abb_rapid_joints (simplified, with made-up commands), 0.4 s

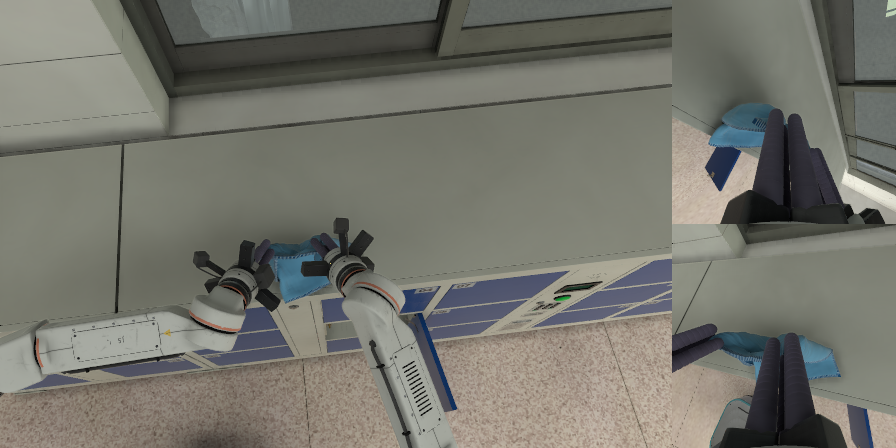R joints 132 71 68 97 -49 -67 -20, 697 -351 1168, 64 42 -64, 74 -55 38, 9. L joints 123 -4 83 75 -79 -84 8, 677 -240 1166, 75 -17 -64, 62 -14 77, 9. Torso joints 653. Camera 343 -408 2153, 37 3 -93, 6 -100 0
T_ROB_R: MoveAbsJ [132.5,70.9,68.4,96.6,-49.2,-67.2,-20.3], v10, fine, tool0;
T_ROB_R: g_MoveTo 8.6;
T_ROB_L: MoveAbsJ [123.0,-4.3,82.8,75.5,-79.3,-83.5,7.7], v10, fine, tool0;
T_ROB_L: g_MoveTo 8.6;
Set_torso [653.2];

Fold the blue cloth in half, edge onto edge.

T_ROB_R: MoveAbsJ [132.6,64.9,71.4,88.5,-43.6,-67.4,-24.2], v200, fine, tool0;
T_ROB_R: g_MoveTo 4.0;
T_ROB_L: MoveAbsJ [125.6,-4.4,84.4,70.2,-78.7,-85.1,4.4], v200, fine, tool0;
T_ROB_L: g_MoveTo 0.0;
Set_torso [654.0];
